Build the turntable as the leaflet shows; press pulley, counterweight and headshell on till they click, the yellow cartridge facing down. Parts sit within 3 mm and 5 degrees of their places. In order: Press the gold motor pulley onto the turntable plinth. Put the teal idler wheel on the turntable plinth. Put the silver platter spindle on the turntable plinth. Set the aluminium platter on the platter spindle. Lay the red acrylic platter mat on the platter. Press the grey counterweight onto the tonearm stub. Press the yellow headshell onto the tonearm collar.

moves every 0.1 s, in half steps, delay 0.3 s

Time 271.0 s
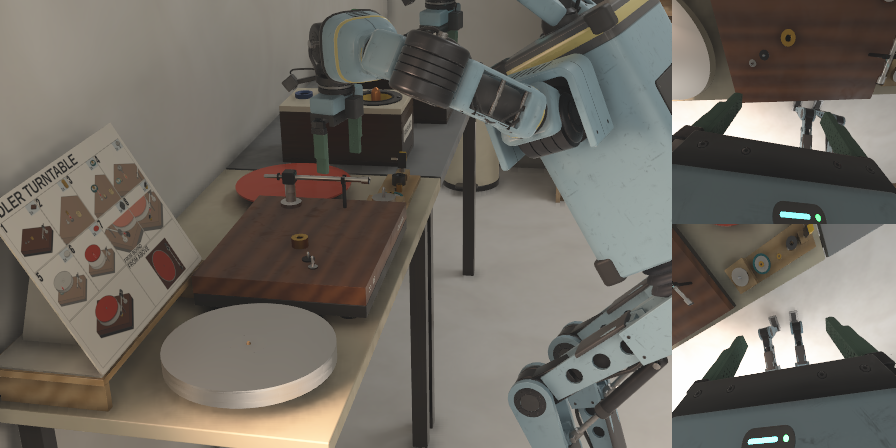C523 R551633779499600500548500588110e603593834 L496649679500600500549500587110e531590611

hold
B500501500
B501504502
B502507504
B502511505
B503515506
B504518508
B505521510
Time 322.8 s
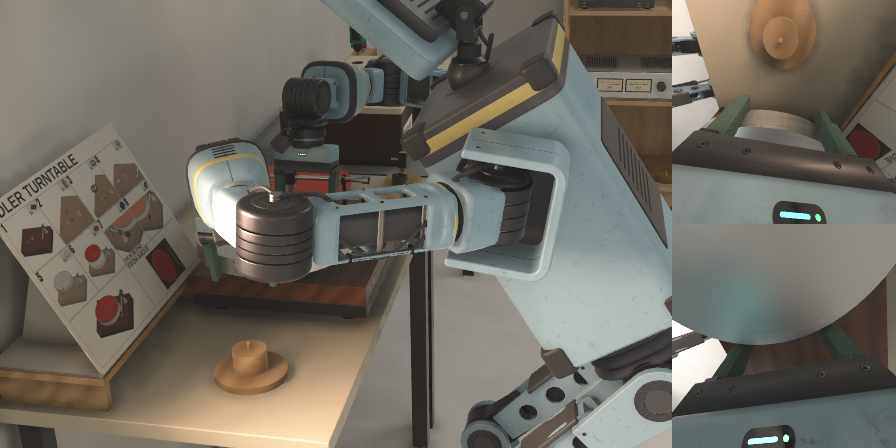C523 R481676692494598483406500534091e527635765 L458677627507598516406501534090e474622542

R523496575494506502500 L520494610508504499500e478498591
R520510561 L519508596508504499500
R513522542495504504500 L515522576
R507528517 L511528549506500500500
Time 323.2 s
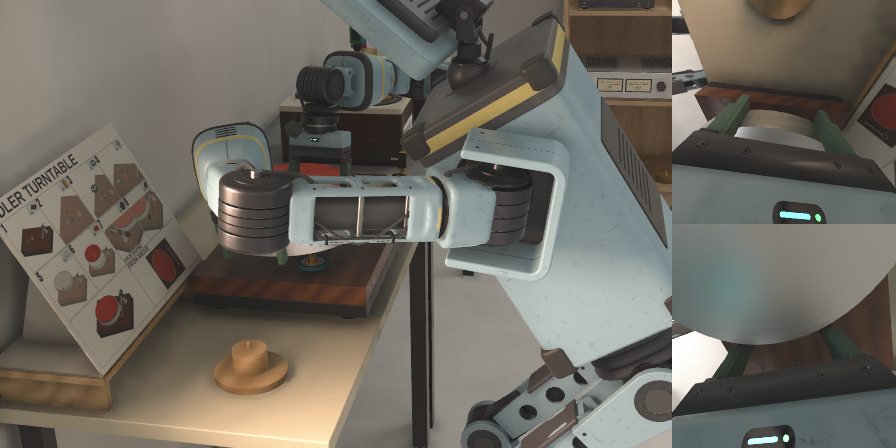C523 R487676714493598483408500539091e544635775 L461678650508598516408501539090e468621561

R501524497 L507524529
R497512488 L507512519
hold
hold
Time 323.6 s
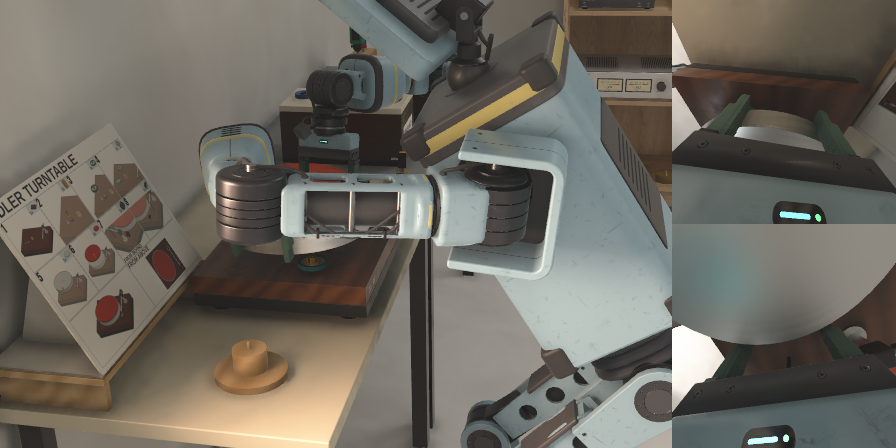C523 R489683720493598483409500540091e552637778 L462684656508598516409501541090e467624570

hold
R500498485 L510496515
R502502484 L512500514
R500504485 L512502514
R499504486 L509504516
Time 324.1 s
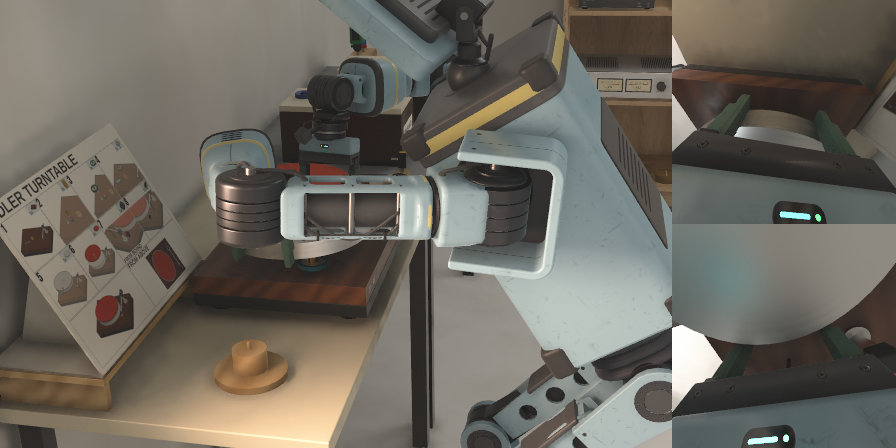C523 R489683721493598483409500540091e553637779 L462685656508598516409501540090e467625570

R497506486 L508506514
R496506484 L508504514
R496502484
L506494515
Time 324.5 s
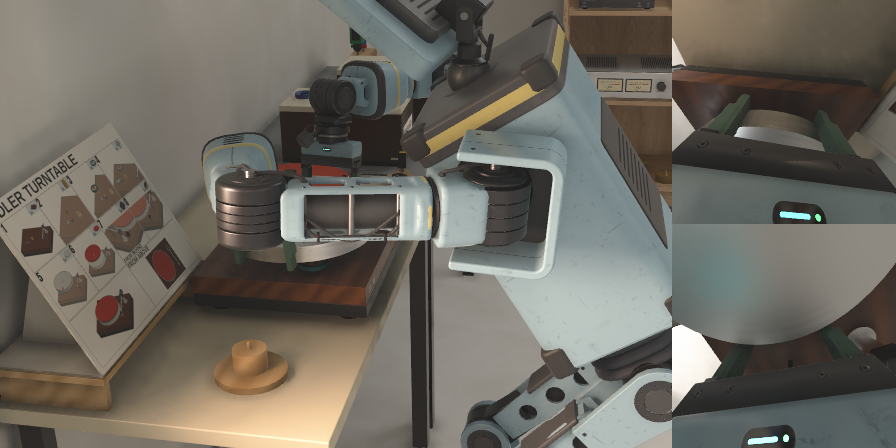C523 R490686721493598483409500540091e553638779 L463688656508598516409501541090e467626570

hold
hold
R496502484 L508500514
R498510484 L508508514
R497512486 L506512515
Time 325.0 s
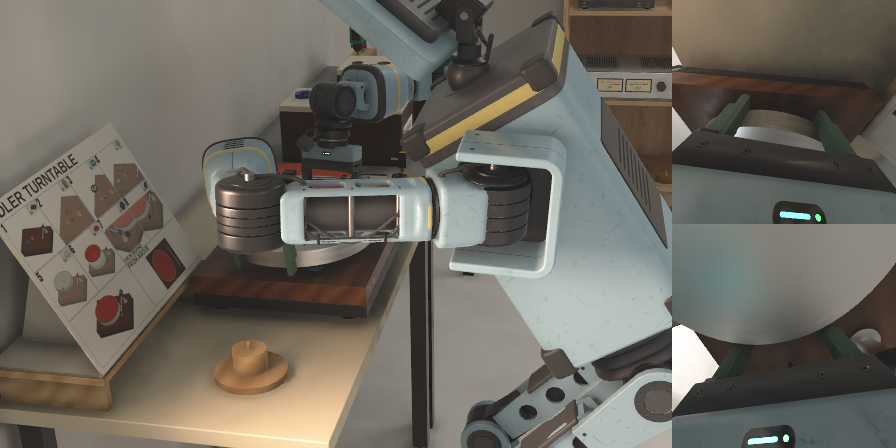C523 R489687720493598483409500540091e553639779 L463689656508598516409501541090e466627570

R497510486 L506510515
R500504494 L503502507
R504496499 L499498498
R506494509 L496496491
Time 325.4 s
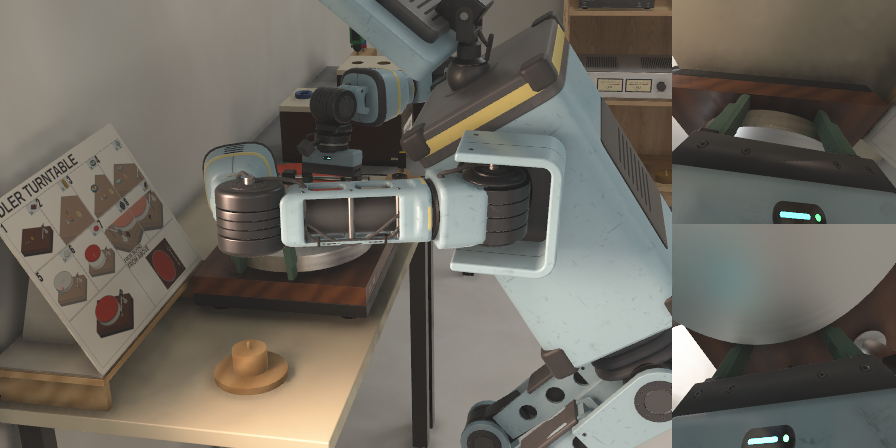C523 R489690721492598483409500540091e554640779 L463692656508598516409501541090e466629570

R508492514 L494494485e502492484
R506482509 L496482491
R501466502 L499462496
R501446502 L499442498
